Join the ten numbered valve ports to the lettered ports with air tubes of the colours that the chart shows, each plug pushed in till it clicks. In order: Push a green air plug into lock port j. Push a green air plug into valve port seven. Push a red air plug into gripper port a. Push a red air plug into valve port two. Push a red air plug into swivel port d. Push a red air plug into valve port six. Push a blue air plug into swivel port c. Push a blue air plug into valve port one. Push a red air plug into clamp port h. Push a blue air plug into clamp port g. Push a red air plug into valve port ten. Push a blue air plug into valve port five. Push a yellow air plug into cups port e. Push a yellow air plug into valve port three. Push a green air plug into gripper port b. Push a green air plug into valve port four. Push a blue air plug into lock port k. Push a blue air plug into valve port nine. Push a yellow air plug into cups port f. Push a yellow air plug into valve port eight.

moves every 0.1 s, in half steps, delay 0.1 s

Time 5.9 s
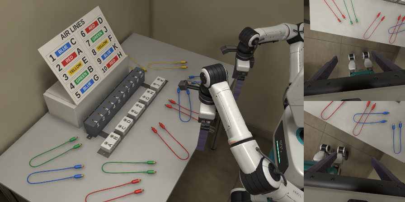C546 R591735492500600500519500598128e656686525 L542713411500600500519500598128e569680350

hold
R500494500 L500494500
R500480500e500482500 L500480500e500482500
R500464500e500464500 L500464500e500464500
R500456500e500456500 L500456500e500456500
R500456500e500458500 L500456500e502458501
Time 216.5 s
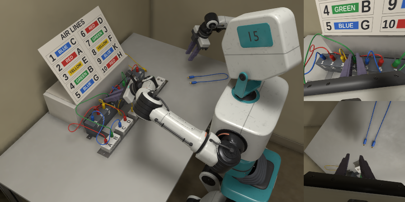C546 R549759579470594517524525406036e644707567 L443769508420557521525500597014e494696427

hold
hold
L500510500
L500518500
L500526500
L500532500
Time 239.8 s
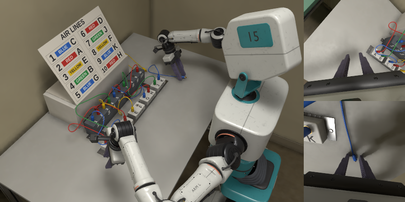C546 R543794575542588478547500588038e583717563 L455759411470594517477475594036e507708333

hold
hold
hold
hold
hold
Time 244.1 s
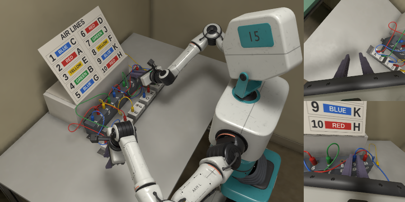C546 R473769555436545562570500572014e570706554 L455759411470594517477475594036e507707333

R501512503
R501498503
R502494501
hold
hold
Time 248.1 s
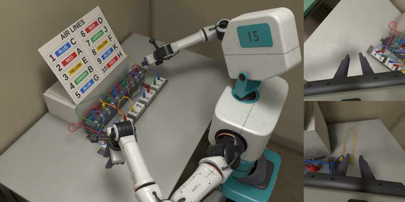C546 R489781592460574555581499559036e587706564 L455759411470594517477476594036e507708333

hold
hold
hold
R498500499
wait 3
R495518504500500500488
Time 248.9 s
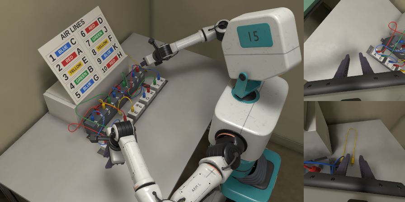C546 R488781592460573555580500560036e586707564 L455759411470594517477475594036e507708333

R490536508
R489546509
R492544509
R497536505
R499526502
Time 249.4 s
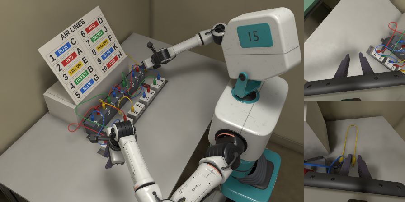C546 R486790594460573555580500559024e583712563 L455759411470594517477475594036e507708333

R500514500
hold
hold
R500504500500500500477
hold
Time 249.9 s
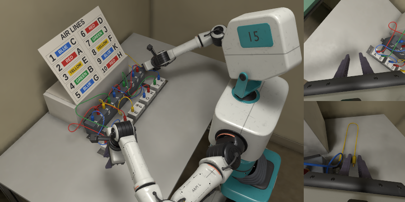C546 R486793594459573555580500559023e582713563 L455759411470594517477475594036e507708333

hold
hold
hold
hold
hold
hold
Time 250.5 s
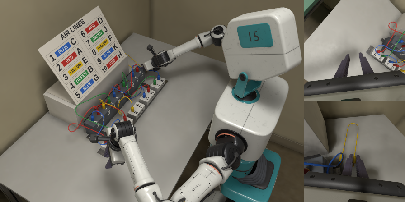C546 R486793594459573555580500559013e582713563 L455759411470594517477475594036e507708333

R516482498498502499500
R538462494498506499500
R571462488498516499500
R603480481498524499500
R618492469498528499500e555482518
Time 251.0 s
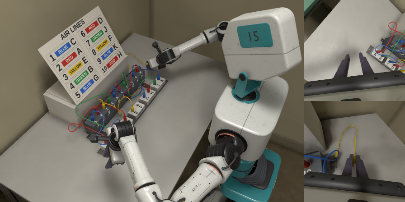C546 R497787591464574557585500553013e589709565 L455759411470594517477475594036e507708333

R620498459499532497500e544488513
R617500446501534498500e530492509
R612500438501532498500e523494506
R607504440501530498500e511502502
R596512444501526498500e502508501
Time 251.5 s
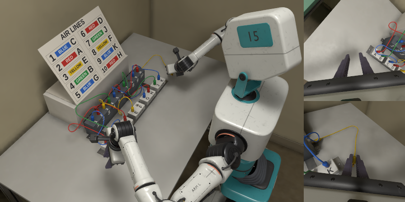C546 R529786578481574565596501527013e601706569 L455759411470594517477475594036e507707333

R568528461501518498500
R538542480501510498500
R516530491
hold
hold
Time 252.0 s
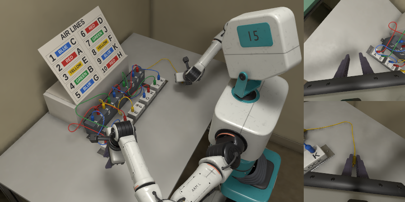C546 R541793571489573568599500516013e600710569 L455759411470594517477475594036e507707333

R500502500
R500502500500500500514
hold
hold
hold
R499496497
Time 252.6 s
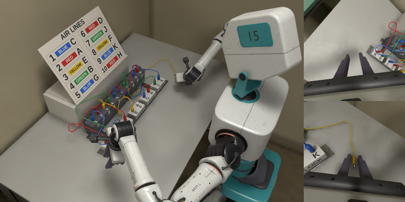C546 R542793570489573567599500516027e600710569 L455759411470594517477475594036e507707333

R502474487497500501500
R503452478493500500500
R505458482470502494500
R504476491446502490500
R502484497435500489500
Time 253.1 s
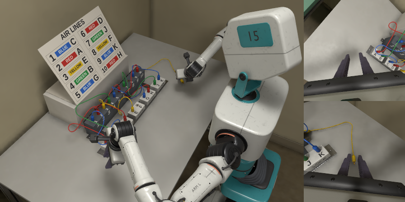C546 R542786567491580560599500516027e605706570 L455759411470594517477475594036e507707333

R500486500430500489509
R498488503430500489500
R498490506430500489500
R499494509430500489500
R498496511432500490500
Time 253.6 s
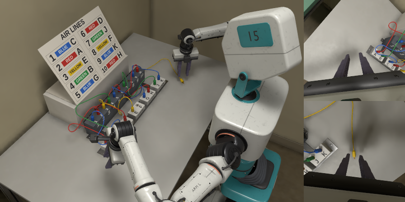C546 R542782567500600500599500516036e617707571 L455759411470594517477475594036e507707333

R498498511438500492500
R499500512445500492500
R499502512452500492500
R498502511463500494500
R498500511470500494500
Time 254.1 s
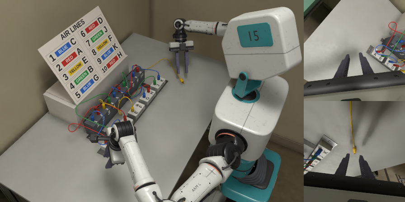C546 R542781570508583446599500516036e601715570 L455759411470594517477475594036e507707333

R500500507481502496500
hold
hold
hold
R499500502
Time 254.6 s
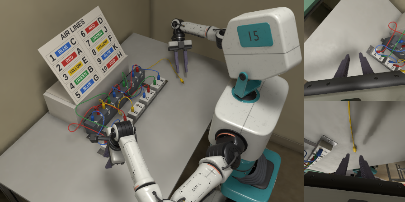C546 R542781571510574433599501515036e590721566 L455759411470594517477475594036e507707333

hold
R499508497504494501487
R501526488512482503500
R501540484515474506500
R500546486517472504500
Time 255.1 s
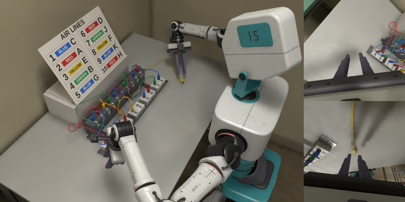C546 R542785570514578439597501524023e591720567 L455759411470594517477475594036e507707333

R500544490513478502500
R499534494506490502500
R501520498
R500510500
hold
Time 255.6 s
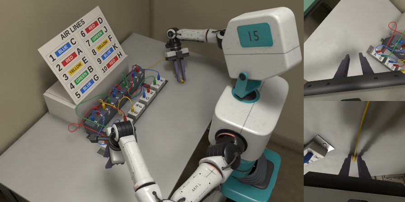C546 R542793568520582447593501536023e592721567 L455759411470594517477475594036e507707333

hold
R500506500500500500477
hold
hold
hold
hold
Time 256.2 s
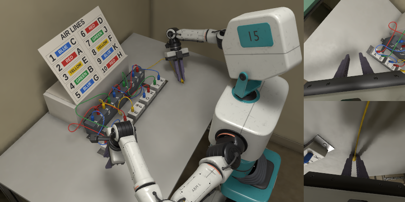C546 R541793568520582447593500536014e591722567 L455759411470594517477475594036e507707333

hold
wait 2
R504476501e508478506
R512448503e523468509
R543434515e555466516
R578442527e577472521
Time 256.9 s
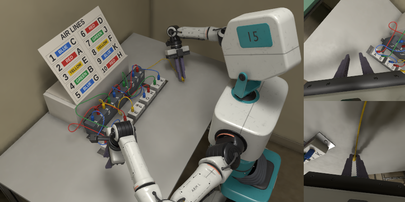C546 R543788568520583447593500536013e594718568 L455759411470594517477475594036e507708333

R603464537e594480518
R612486538
R617496538
R617496541
R618496540
